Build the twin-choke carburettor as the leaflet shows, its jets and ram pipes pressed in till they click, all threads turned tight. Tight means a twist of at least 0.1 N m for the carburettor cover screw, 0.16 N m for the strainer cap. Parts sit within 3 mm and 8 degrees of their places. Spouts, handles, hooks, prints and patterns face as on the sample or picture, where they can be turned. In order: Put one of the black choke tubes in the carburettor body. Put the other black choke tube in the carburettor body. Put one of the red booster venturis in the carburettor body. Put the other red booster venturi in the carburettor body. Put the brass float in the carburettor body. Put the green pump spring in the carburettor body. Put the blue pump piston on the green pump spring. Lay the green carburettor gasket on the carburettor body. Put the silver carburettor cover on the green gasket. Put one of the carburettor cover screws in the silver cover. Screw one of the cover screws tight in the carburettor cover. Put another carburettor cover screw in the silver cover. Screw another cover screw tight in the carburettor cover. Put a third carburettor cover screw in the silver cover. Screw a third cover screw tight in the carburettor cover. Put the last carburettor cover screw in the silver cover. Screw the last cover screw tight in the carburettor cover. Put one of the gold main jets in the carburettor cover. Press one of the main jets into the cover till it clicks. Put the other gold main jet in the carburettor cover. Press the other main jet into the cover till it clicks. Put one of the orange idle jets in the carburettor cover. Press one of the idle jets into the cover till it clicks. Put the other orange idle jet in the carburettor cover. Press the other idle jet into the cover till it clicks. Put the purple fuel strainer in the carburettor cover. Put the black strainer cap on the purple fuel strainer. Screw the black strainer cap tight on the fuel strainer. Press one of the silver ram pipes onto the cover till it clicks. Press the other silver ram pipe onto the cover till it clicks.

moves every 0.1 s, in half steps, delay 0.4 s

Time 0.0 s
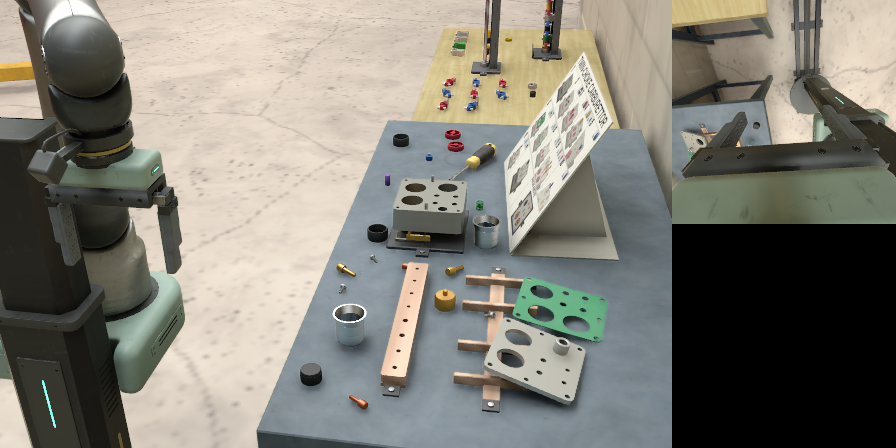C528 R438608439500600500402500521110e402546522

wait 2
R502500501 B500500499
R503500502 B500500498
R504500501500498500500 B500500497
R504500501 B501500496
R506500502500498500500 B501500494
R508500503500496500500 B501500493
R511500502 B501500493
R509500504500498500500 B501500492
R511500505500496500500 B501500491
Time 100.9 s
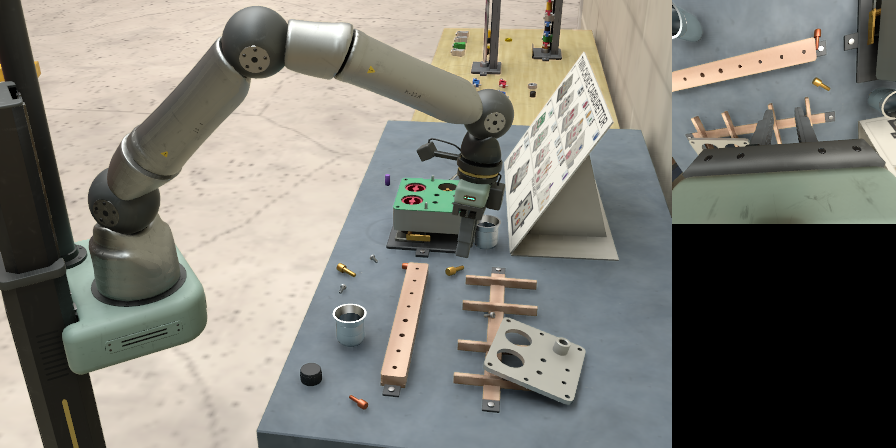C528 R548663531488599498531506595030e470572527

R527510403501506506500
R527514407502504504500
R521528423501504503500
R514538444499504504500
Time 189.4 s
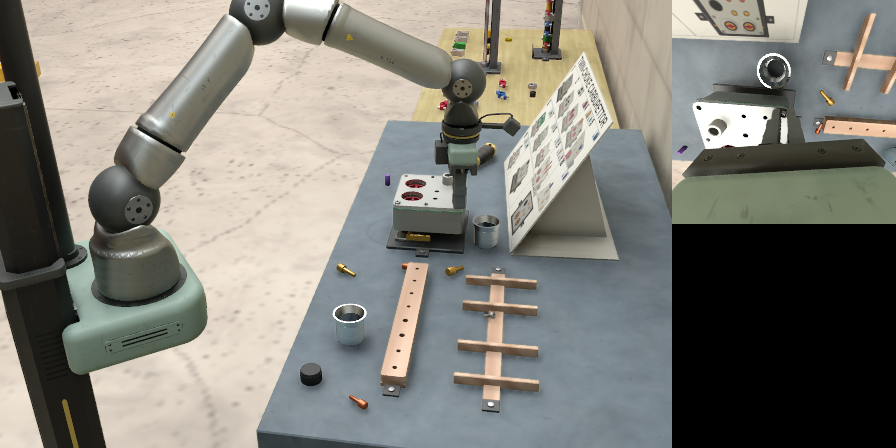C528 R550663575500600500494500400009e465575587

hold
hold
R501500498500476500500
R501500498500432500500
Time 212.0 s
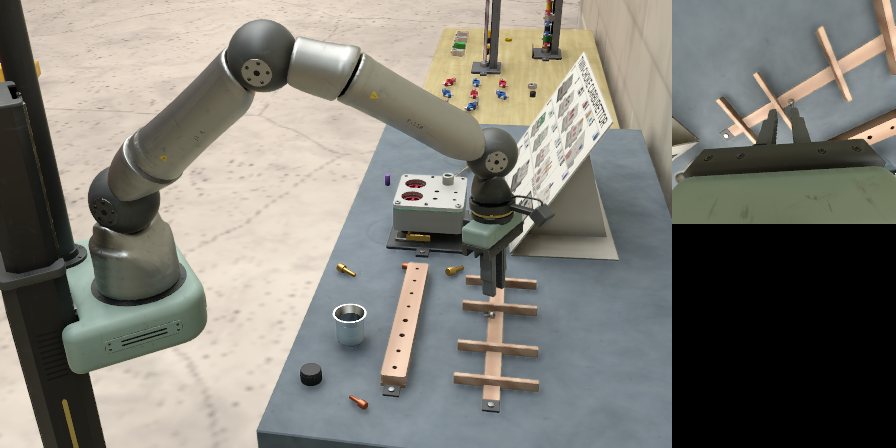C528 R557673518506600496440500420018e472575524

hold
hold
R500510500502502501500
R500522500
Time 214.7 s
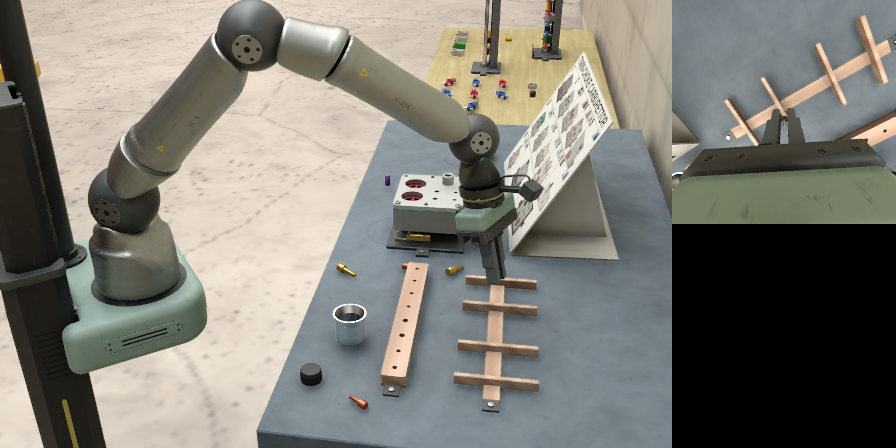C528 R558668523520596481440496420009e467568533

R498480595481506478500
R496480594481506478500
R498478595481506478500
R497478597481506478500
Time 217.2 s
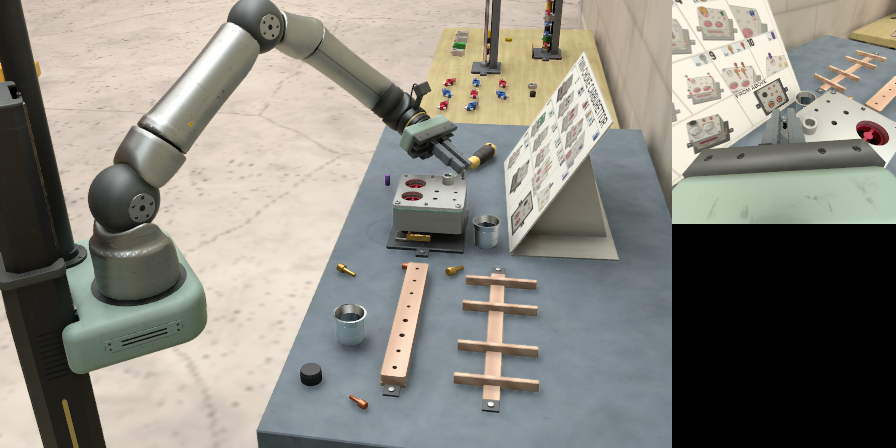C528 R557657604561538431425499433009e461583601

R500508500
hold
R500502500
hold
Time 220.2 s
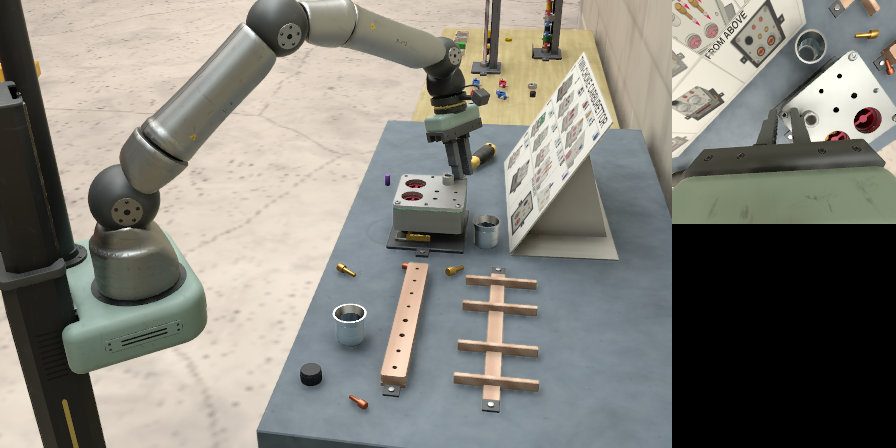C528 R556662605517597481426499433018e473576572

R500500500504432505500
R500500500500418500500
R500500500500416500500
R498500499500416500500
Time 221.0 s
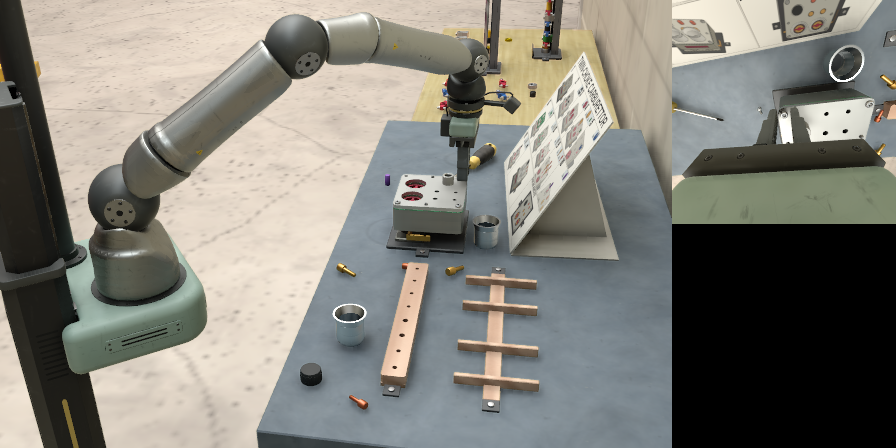C528 R556662606500600500484500401018e481582560

R500502500500454500500e529536454
R501500498502474501500e526534458
hold
hold
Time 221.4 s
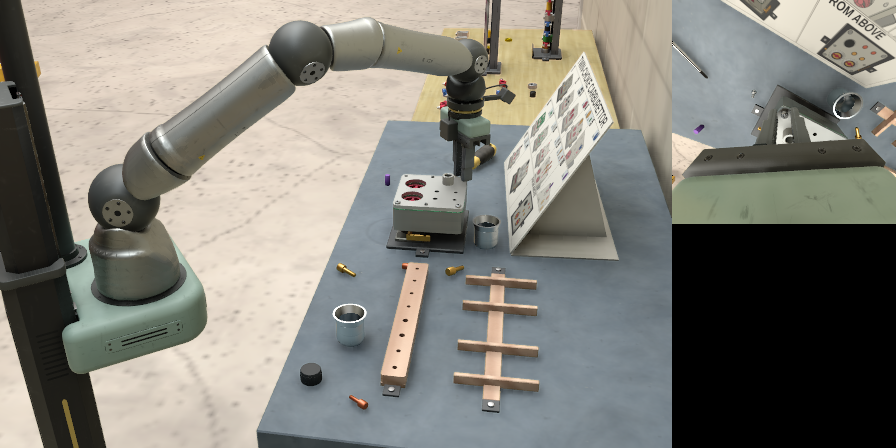C528 R556662606500600500545499411018e483584556

R501500503500500500482
hold
hold
hold
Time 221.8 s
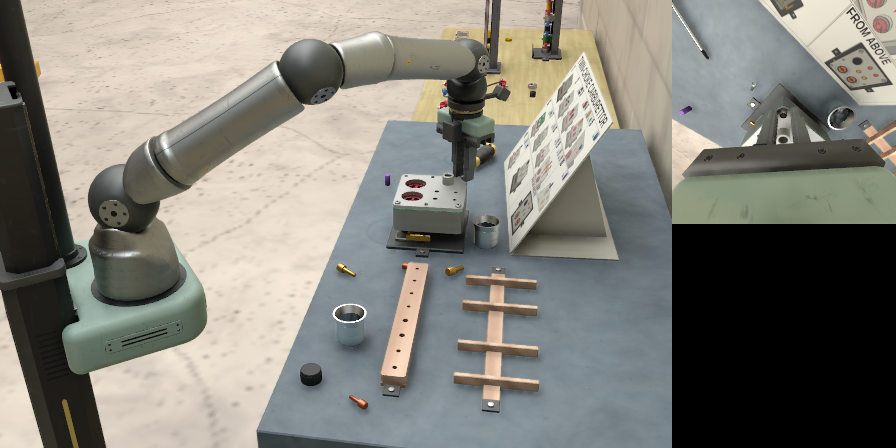C528 R556662605500600500559500419018e487589549

R500500500
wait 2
R500500500500546500500
R500500500500590500500
R500500500498604499500e492488516
R500500500498604499500
R500500500500604500500
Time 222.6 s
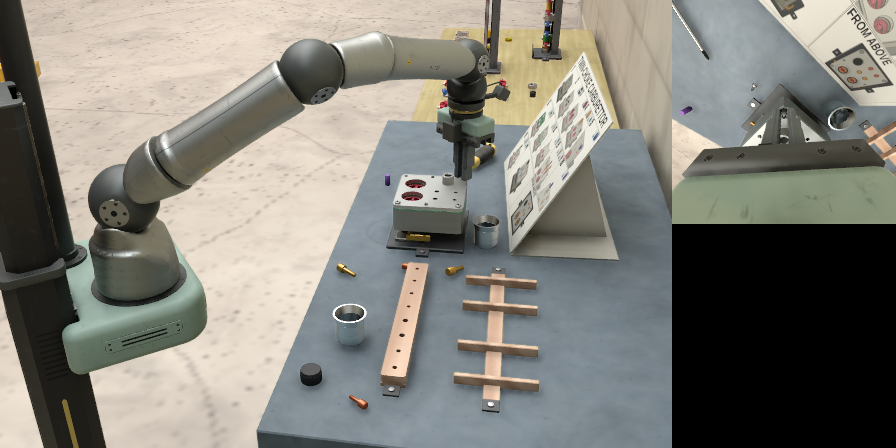C528 R556662605500600500559500419009e487589549

R500500500500604500500
R500500500500604500500
R499500502500604500500
R499500502500606500500
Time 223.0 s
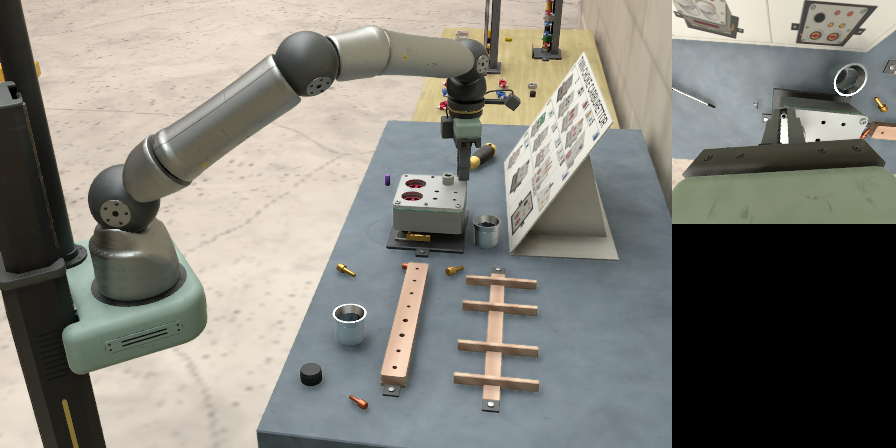C528 R556662605500600500489500401009e485586552

R500500500500604500500
R500500500500604500500
R500500500500604500500
R499500502500604500500
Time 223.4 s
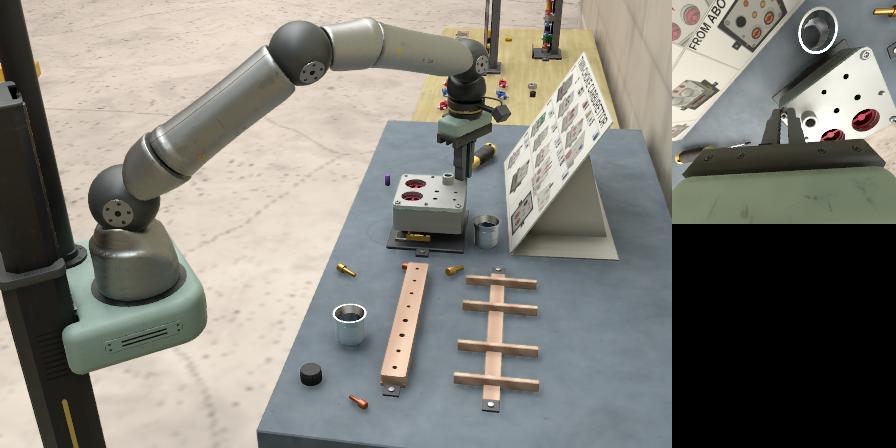C528 R556662605500600500421500438009e483583557

R500500500500604500500
R500500500500604500500e493496517
R500500500500606500500
R500500500500606500500
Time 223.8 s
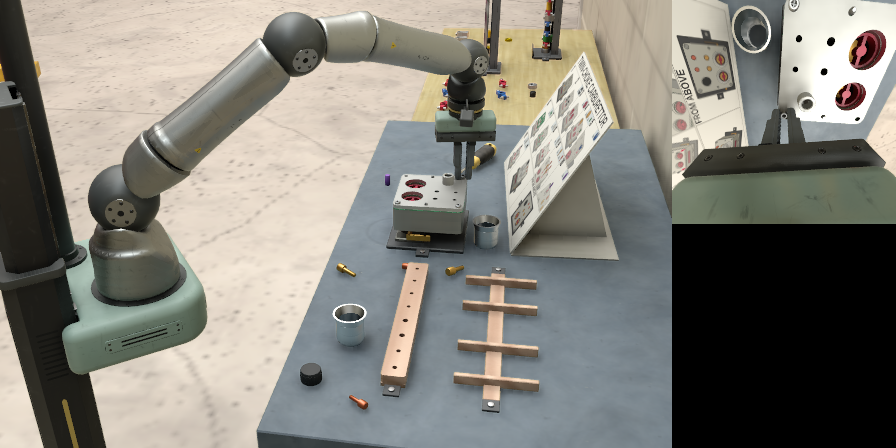C528 R556662605500600500401500513009e480581562

R500500500500604500500
R500500500500604500500
R500500500500604500500
R500500500500604500500
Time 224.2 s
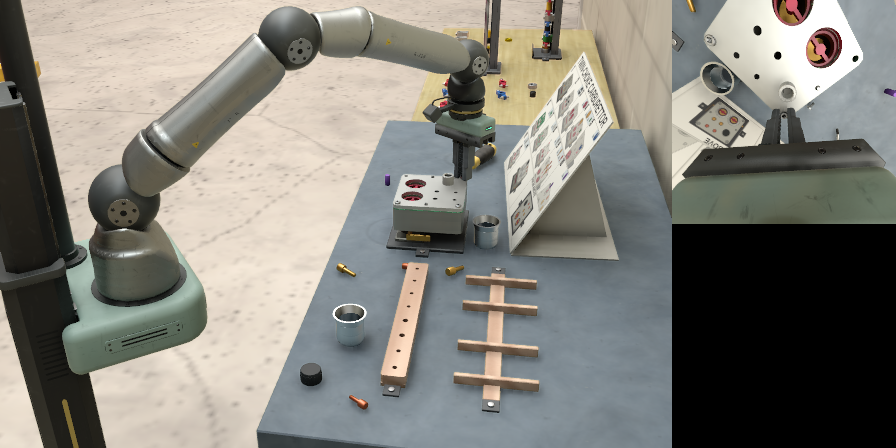C528 R556662605500600500441500581009e478580566

R500500500500604500500
R500498500500604500500
R500498500500604500500
R500498500500606500500
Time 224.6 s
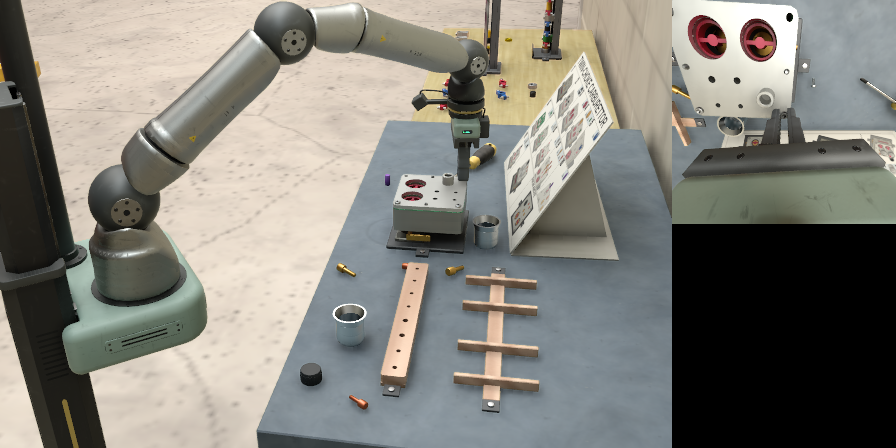C528 R556662605500600500517500599009e476579571

R500498500500606500500e494500515
R500498500500604500500
R500498500500604500500
R500498500500604500500
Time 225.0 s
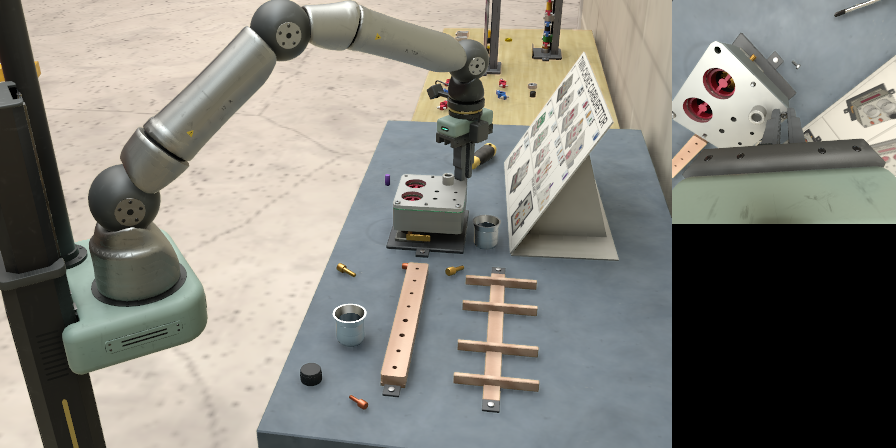C528 R556662605500600500582500557009e474579576

R500498500500604500500
R500498500500604500500
R500498500500600500500
R500498500500576500500
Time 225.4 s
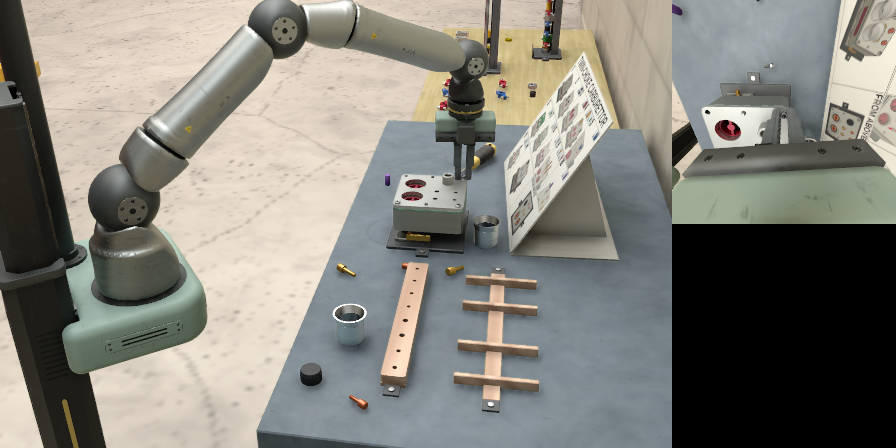C528 R556662605500600500598500480009e473580581

R500498500500552500500
R500500500500540500500e495508518
R498502499499538502500e487524551
R498502499499538502500e480546583
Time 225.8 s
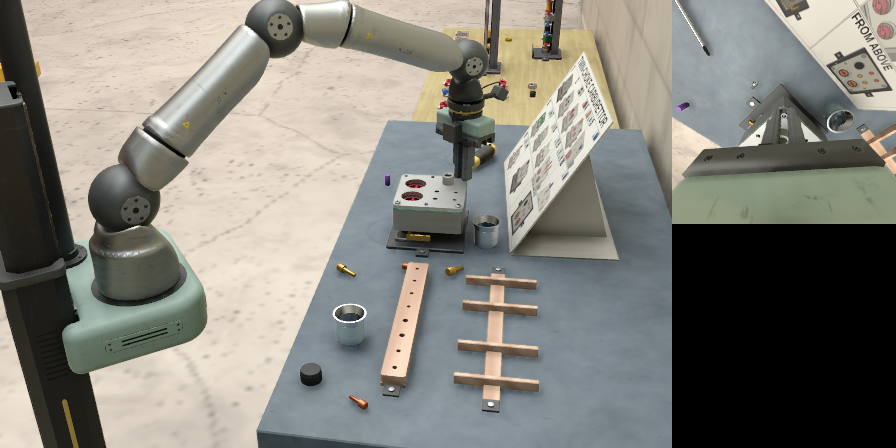C528 R556663605500600500555500417009e471581586

R500498500498528499500e481548574
R500498500498512499500
hold
R500498500
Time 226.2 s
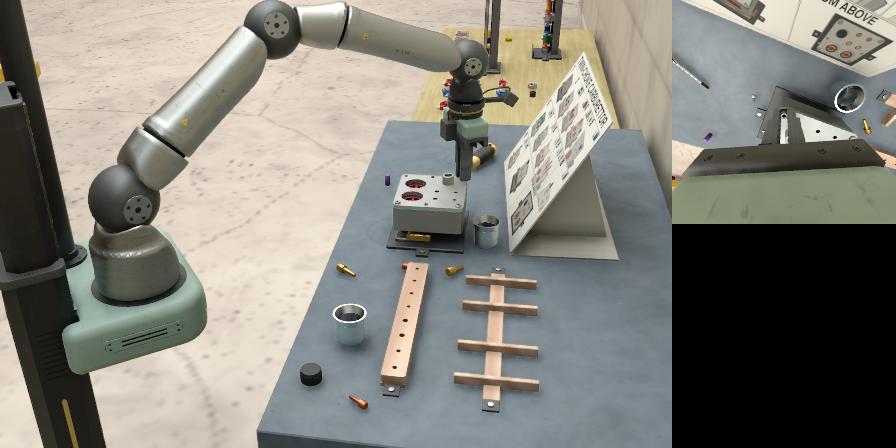C528 R556663605500600500523500403009e469583592

hold
hold
hold
R499496502
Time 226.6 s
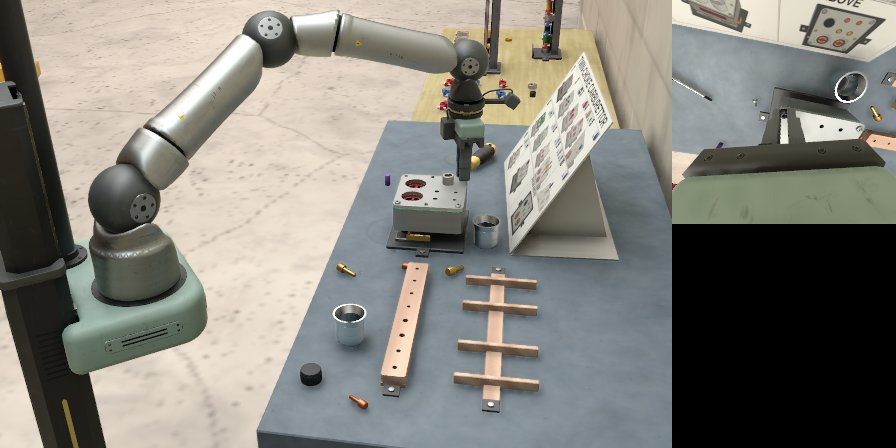C528 R556663605500600500510500401009e467589601

hold
hold
R499496502500500500510
R499496502500500500509
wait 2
R501502498500476500500
R500502500500430500500
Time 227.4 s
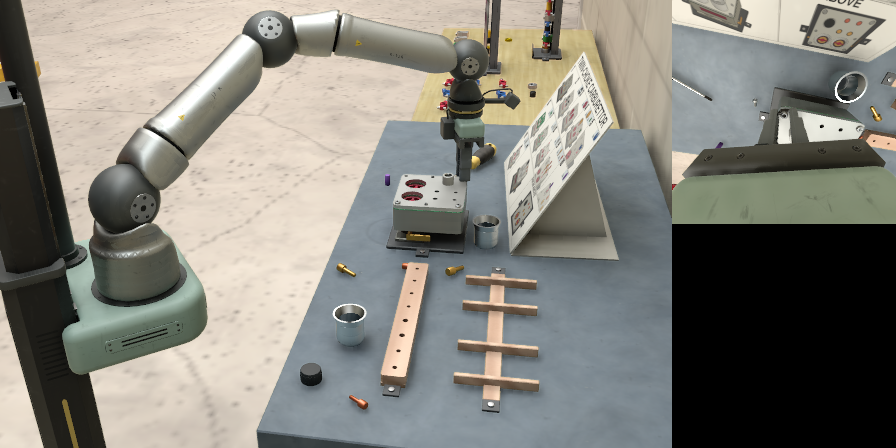C528 R556662605500600500510500401015e467589601

R500500500500402500500
R498500499500394500500e503488485
R501500498500392500500
R500500500500390500500
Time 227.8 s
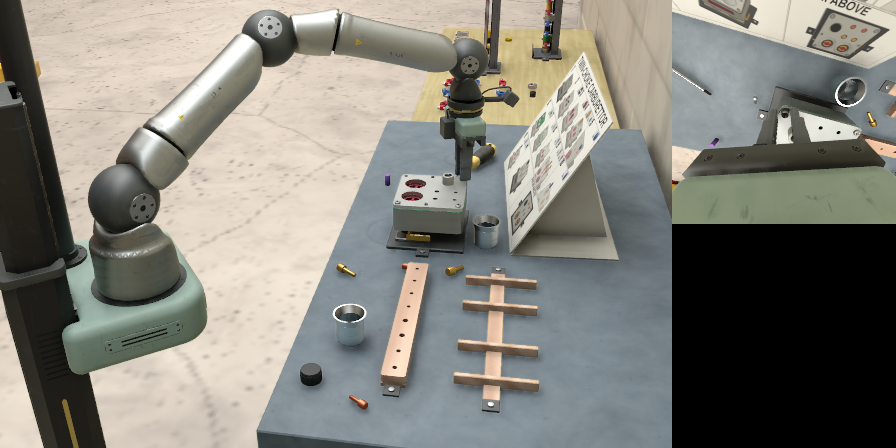C528 R556662606500600500525500403018e467589601

R500498500500390500500
R500500500500392500500
R500500500500392500500
R500500500500392500500
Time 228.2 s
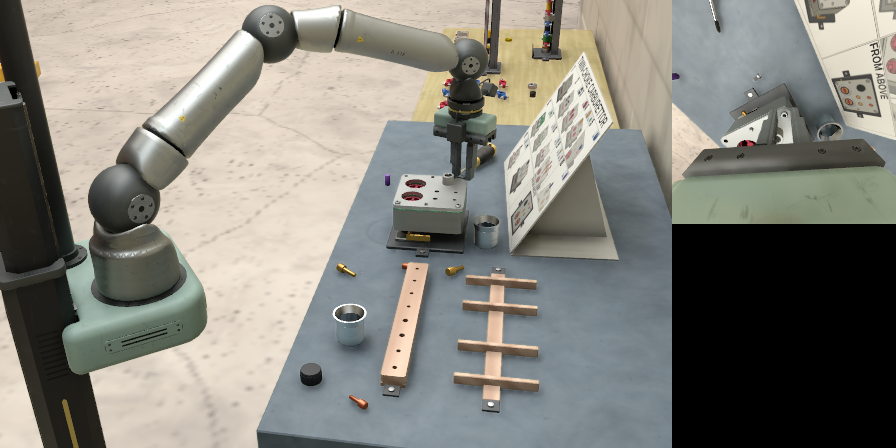C528 R556662606500600500588500452018e468586597

R500498500500392500500
R500500500500392500500
R500500500500390500500
R500500500499392502500
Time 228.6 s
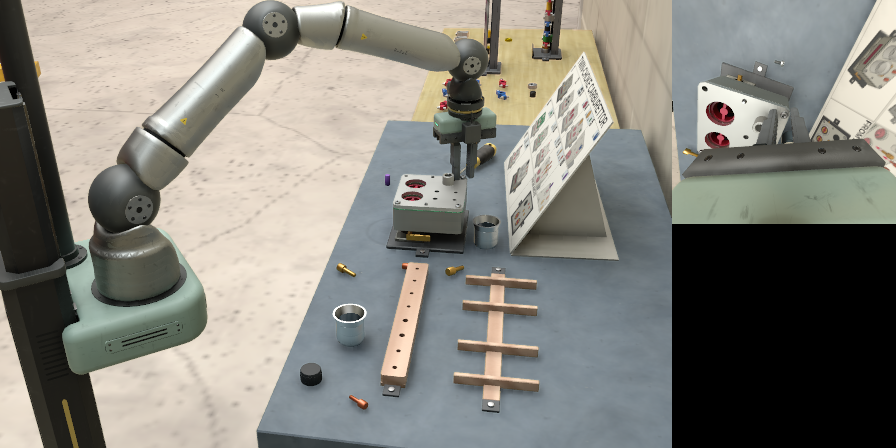C528 R556662605500600500595500532018e469583592

R500500500499392502500
R500500500500392500500
R498500499500392500500e504494483
R500500500500392500500
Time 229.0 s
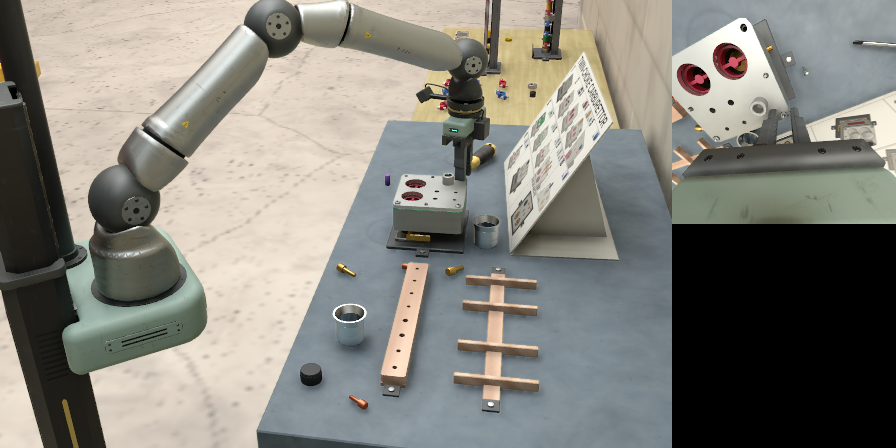C528 R556662605500600500540500592018e470581586

R502500501500392500500
R501500498500392500500
R499500502500392500500
R499500502500392500500
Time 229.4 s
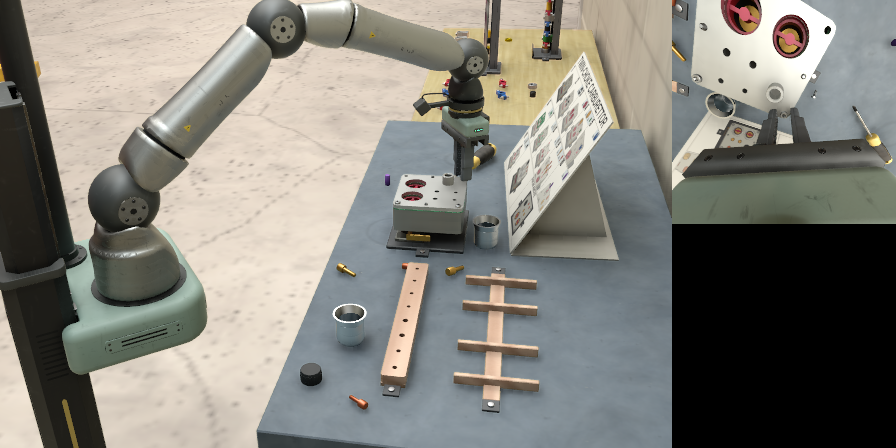C528 R556662606500600500459500591018e472580581

R500500500500392500500
R500500500500392500500
R500500500500392500500
R500500500500392500500
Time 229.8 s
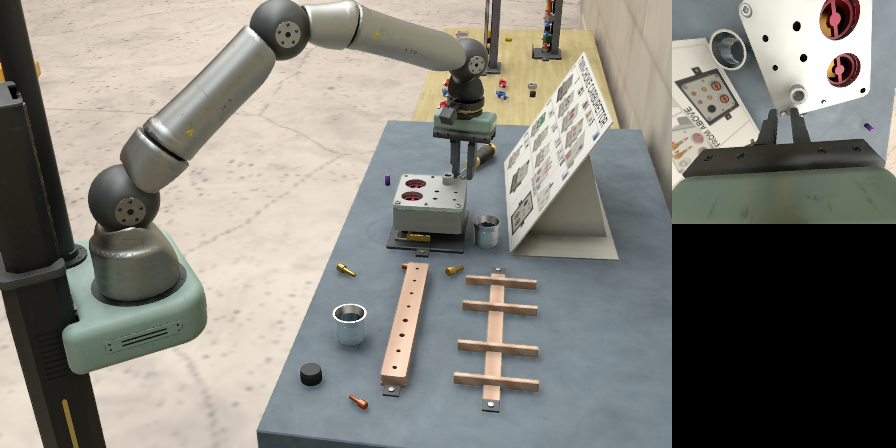C528 R556662606500600500405500532018e474579576

R501500498500390500500
R500500500500392500500
R500500500500392500500
R500500500500392500500
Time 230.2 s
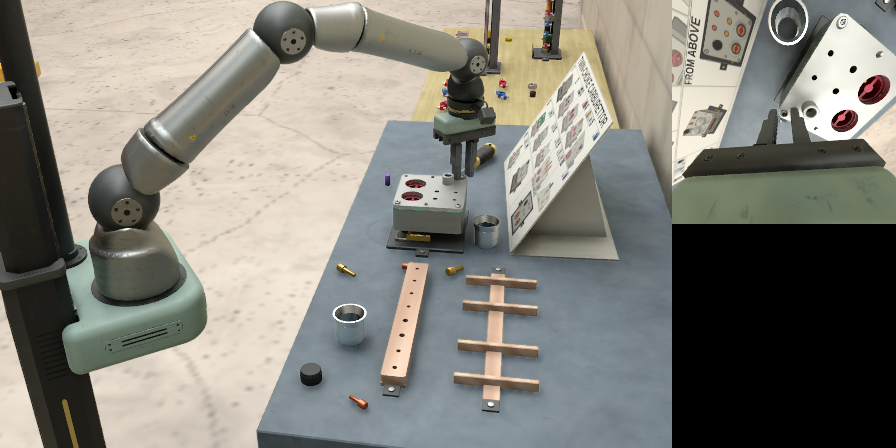C528 R556662606500600500413500451018e476579571

R500500500500402500500
R500500500500420500500
R500502500500432500500
R498504499500438500500e515512471
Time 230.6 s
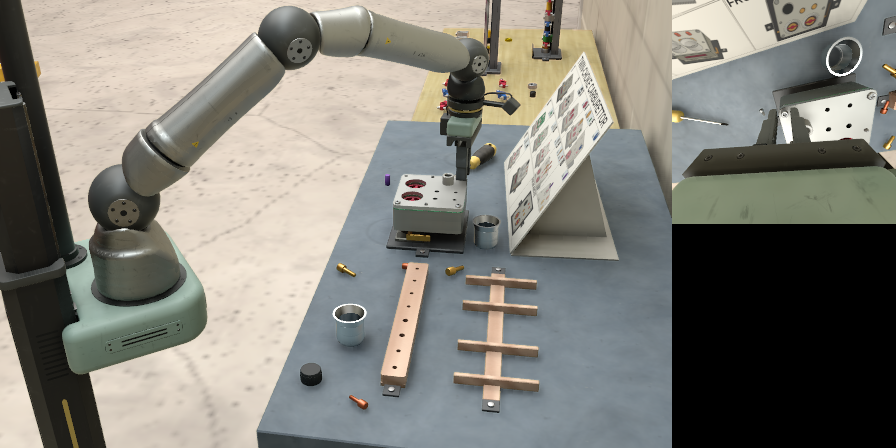C528 R556662606500600500477500403018e478580566

R497502501500448500500e532528442
R500500500500460500500e544548424
R503498499500476500500e532540446
R502496501
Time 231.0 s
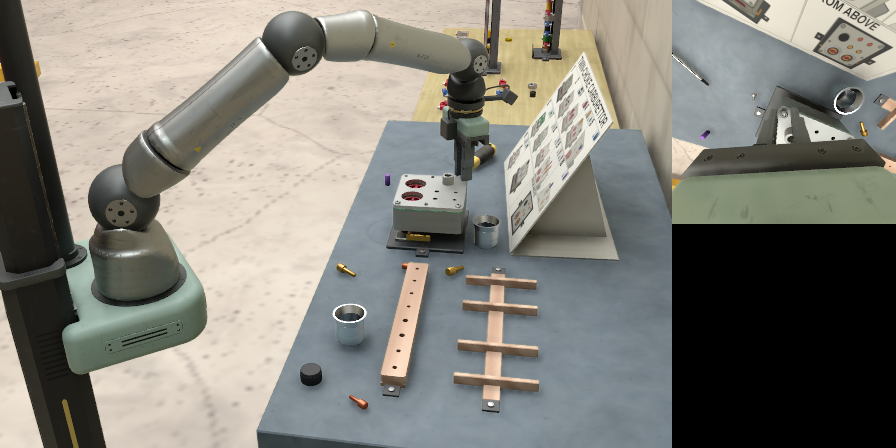C528 R556662606500600500536500407018e480581562

hold
R499500502500502500482
hold
hold
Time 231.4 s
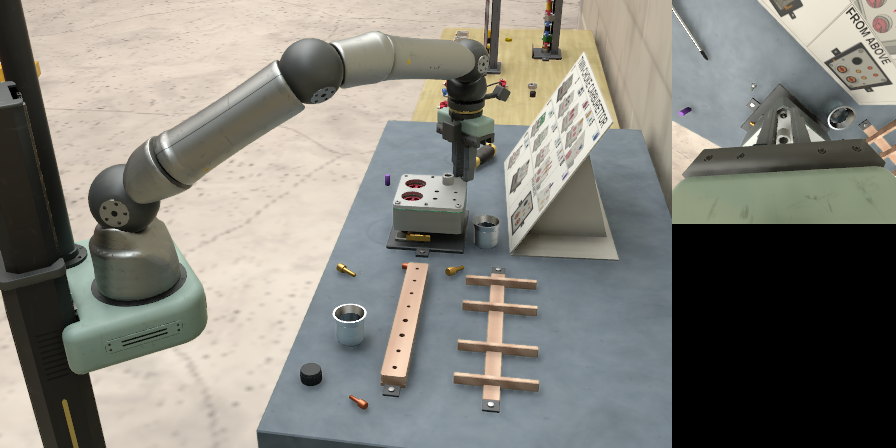C528 R556662605500600500559500419018e487589549

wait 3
R499500502500544500500
R499500502500588500500
R499500502500602500500
R499500502501604498500
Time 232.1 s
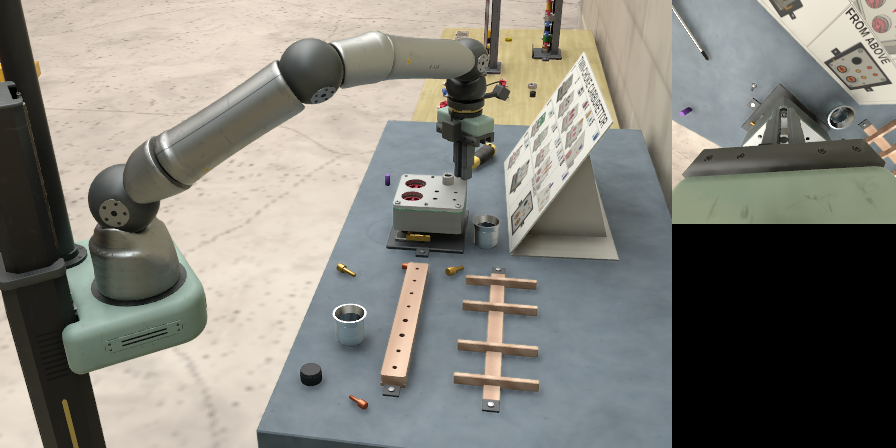C528 R556662605500600499558499419009e487589549

R499500502501606498500
R499500502500606500500
R499500502502604501500e493492514
R499500502502604501500
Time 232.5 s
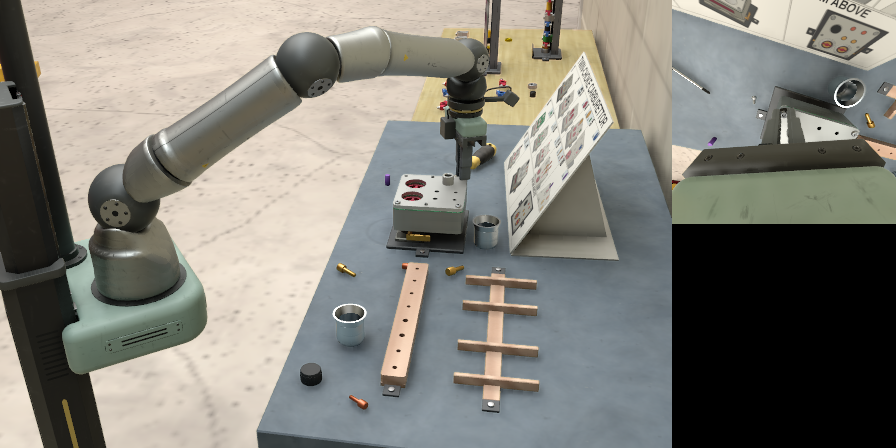C528 R556662605500600499510499400009e485587552

R499500502500606500500
R499500502500604500500
R499500502500604500500
R499500502500606500500
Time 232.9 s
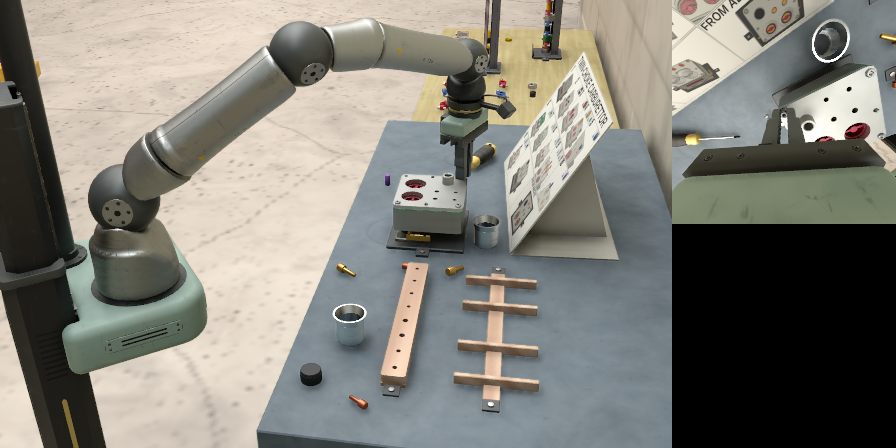C528 R556662605500600500435500424009e483584556

R499500502500604500500
R499500502500604500500
R499500502502604501500
R499500502500604500500
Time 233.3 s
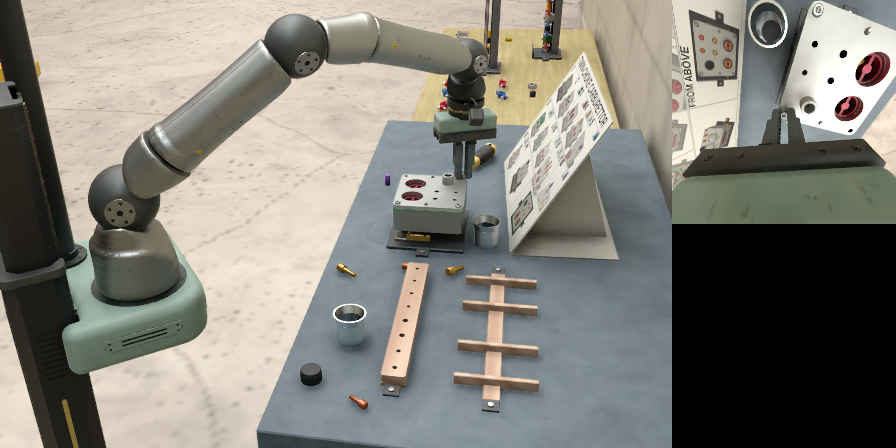C528 R556662605500600500400500494009e481582561

R499500502500606500500
R499500502500606500500
R499500502500604500500e493498514
R499500502500604500500
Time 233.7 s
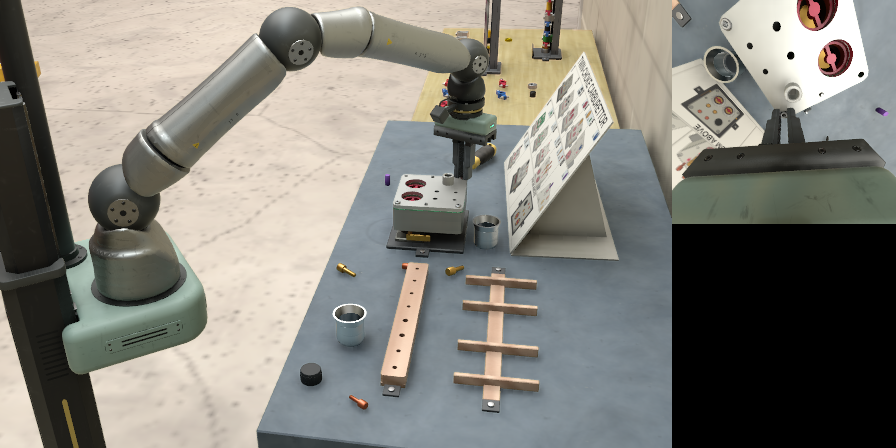C528 R556662605500600500426500567009e479580565

R499500502501604498500
R499500502500604500500
R499498502500604500500
R499498502500604500500
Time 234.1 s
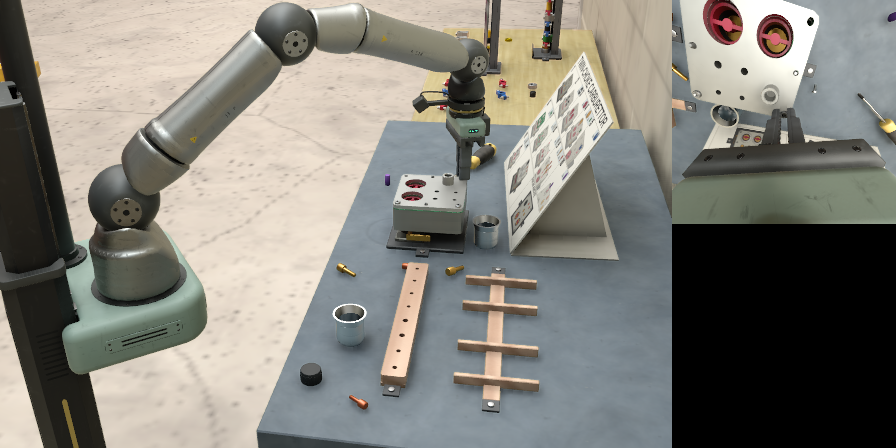C528 R556662605500600500497500600009e477579570

R499498502500604500500
R499498502500606500500
R499498502501606498500
R499498502501604498500
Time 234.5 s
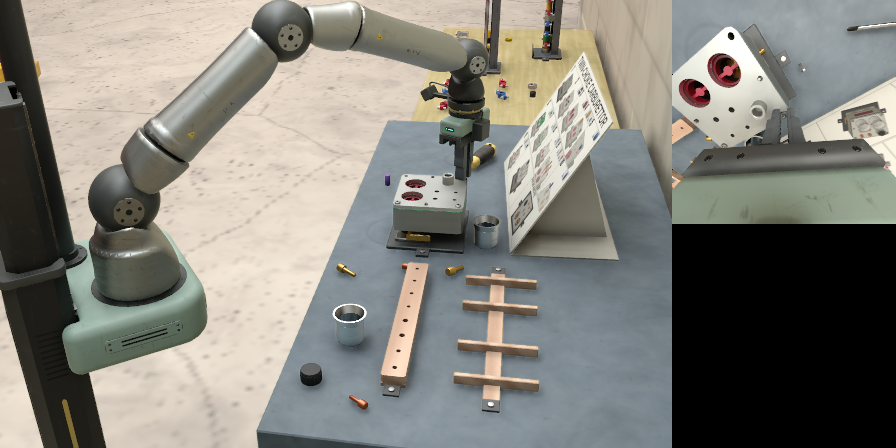C528 R556662605500600500569500572009e475579575

R499498502500604500500
R499498502500604500500
R499498502500604500500
R499498502500600500500
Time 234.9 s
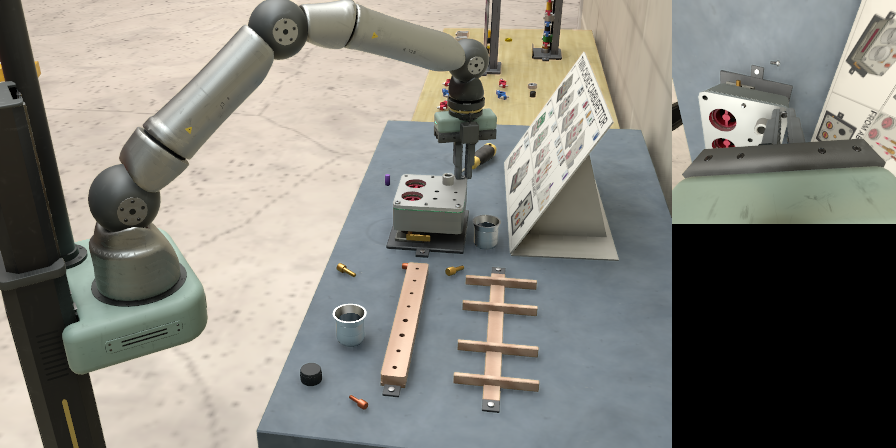C528 R556662605500600500600500500009e473579580

R499498502500576500500
R499498502500552500500
R500500500500540500500
R498502499500538500500e486522549
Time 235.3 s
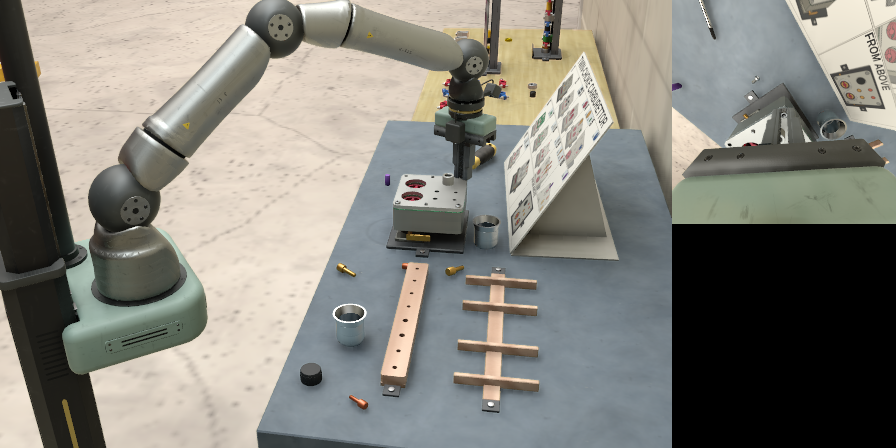C528 R556662605500600500570500428009e471581585

R498502499500538500500e476546585
R499500502498528499500e480548576
R499498502
hold
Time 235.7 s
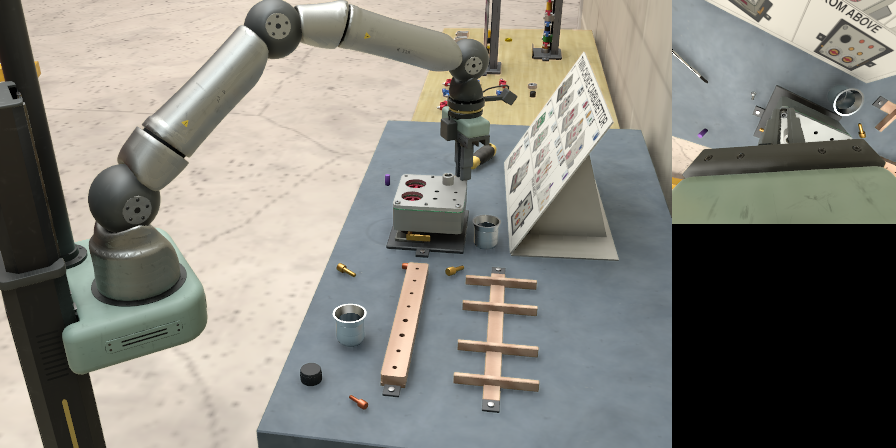C528 R556662605500600500530500405009e470582588

R499498502500500500500
hold
hold
R499498502500498500510
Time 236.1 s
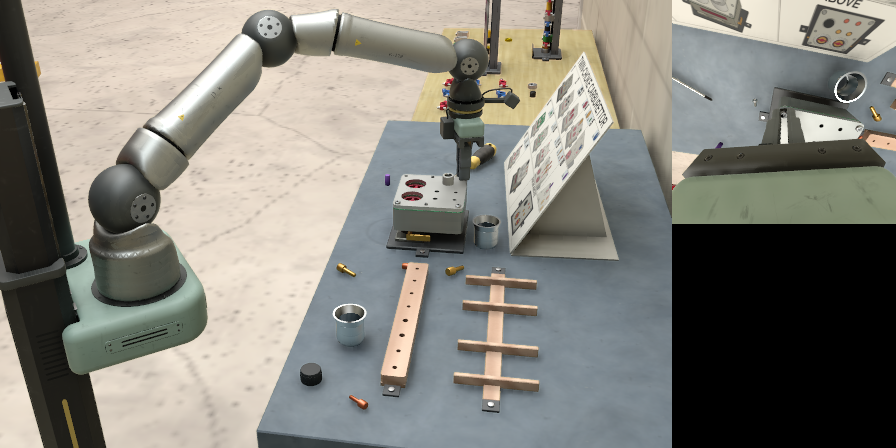C528 R556662605500600500510500401008e467589601

hold
hold
hold
R501500498500474500500
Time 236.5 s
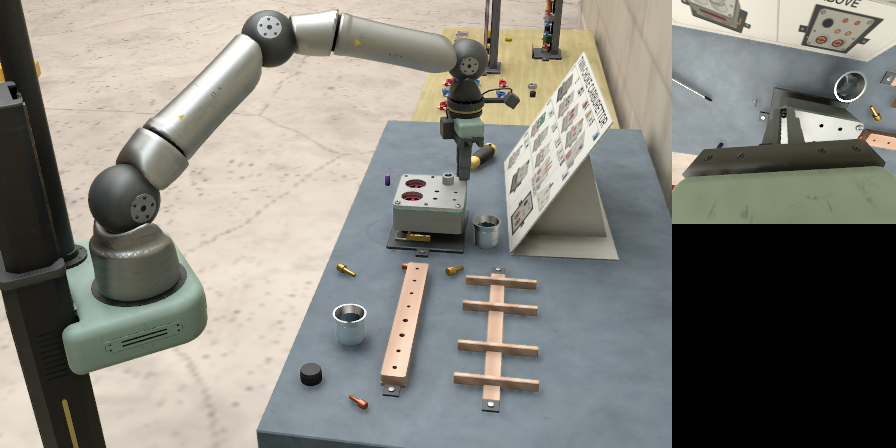C528 R556662605501600500509500400008e467589602

R501500498500430500500
R501500498500402500500e505490486
R500502500499394502500
R499502502499392502500
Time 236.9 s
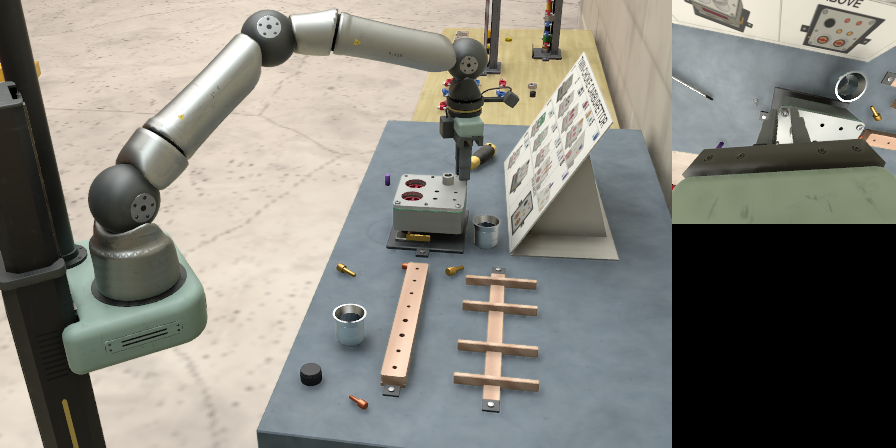C528 R556662606501600500510500401018e467589602

R501500498500392500500
R500498500500390500500
R500500500500392500500
R500500500500392500500
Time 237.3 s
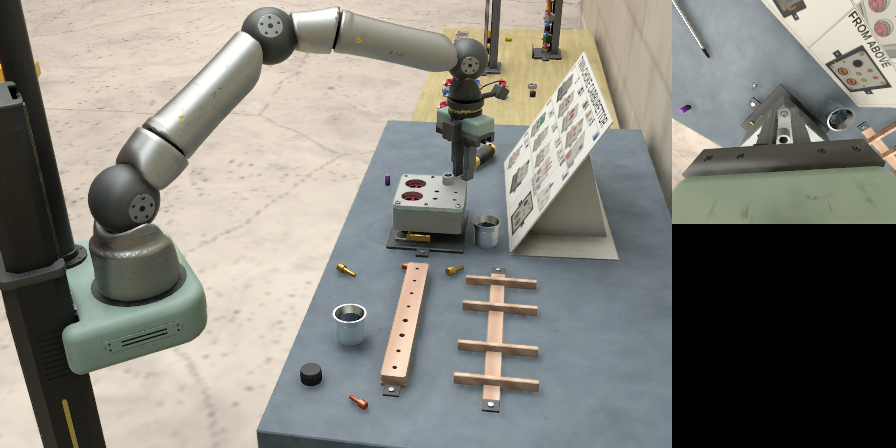C528 R556662606500600500569500427018e467587599

R498500499500390500500
R500500500500392500500
R500500500500392500500
R500500500499392502500
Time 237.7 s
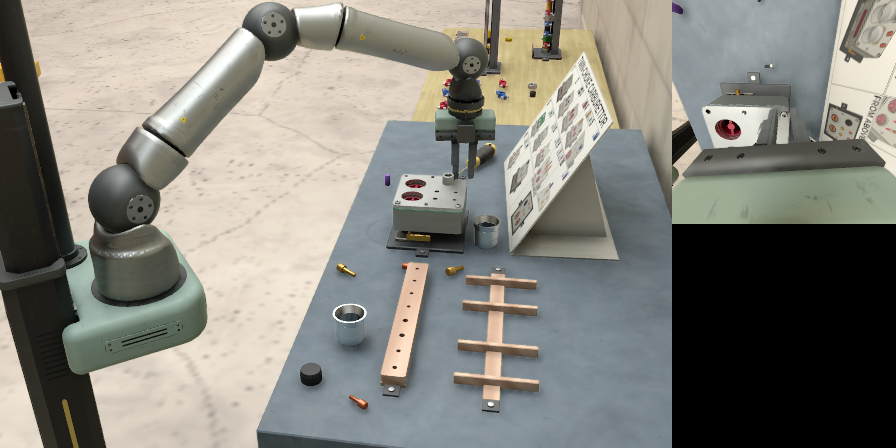C528 R556662606501600500600499502018e469584593

R500498500499392502500
R500500500500392500500
R500500500500392500500
R500500500500390500500e507496483
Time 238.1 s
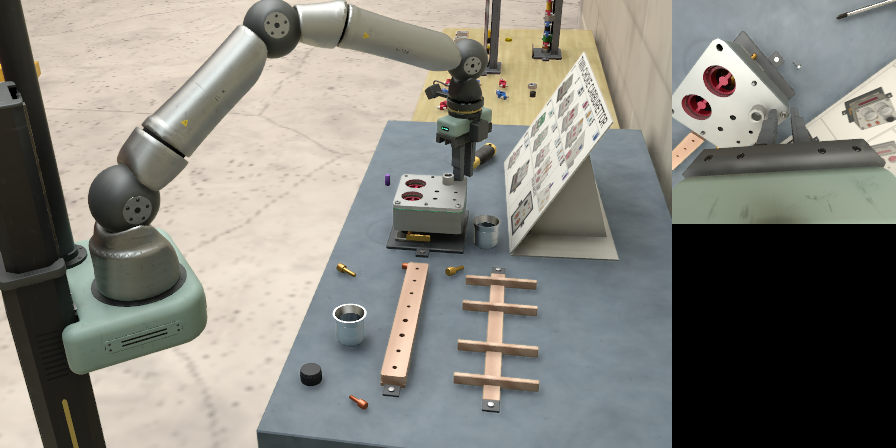C528 R556662606501600500566500575018e470581588

R500500500500392500500
R500500500500392500500
R500500500499392502500
R500500500499392502500
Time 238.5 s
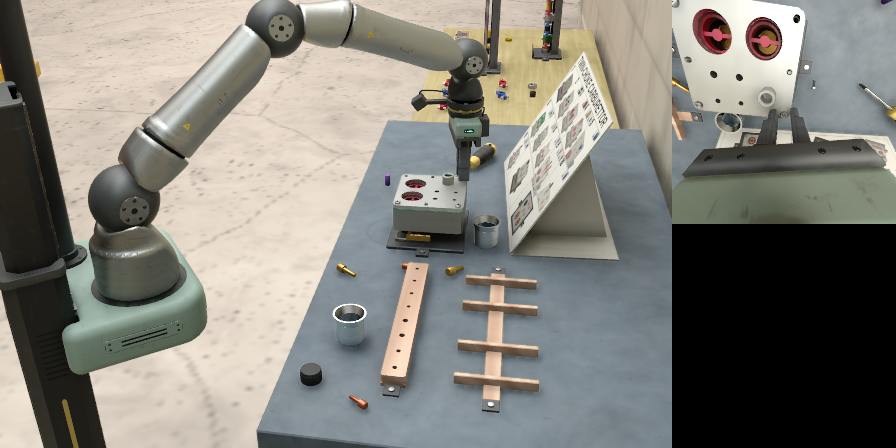C528 R556662606500600500489500599018e472580582

R500500500500392500500
R500500500500392500500
R500500500500392500500
R500502500500392500500
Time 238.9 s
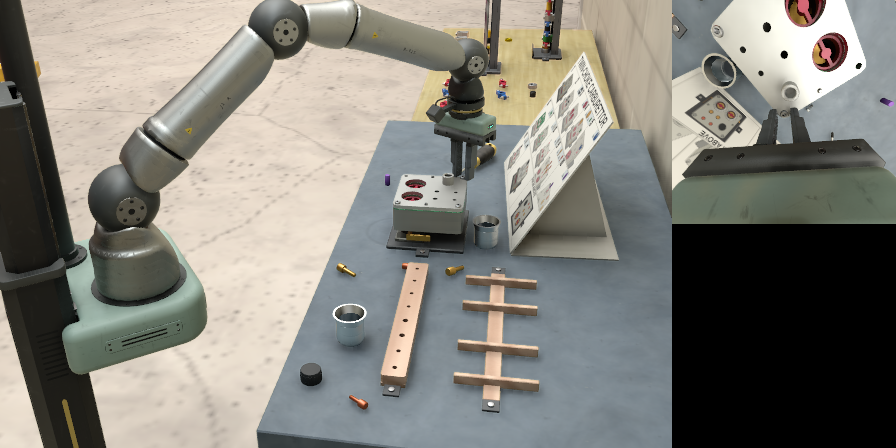C528 R556662606500600500419500559018e474579578

R498500499500392500500
R500500500500392500500
R500500500500390500500
R500500500500390500500
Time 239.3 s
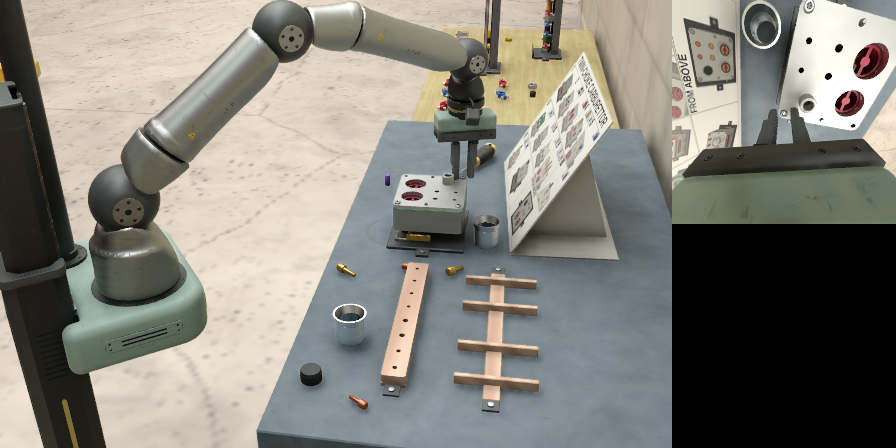C528 R556662606500600500402500481018e476579573

R500500500500392500500
R500500500500402500500
R500500500500420500500
R500500500500432500500
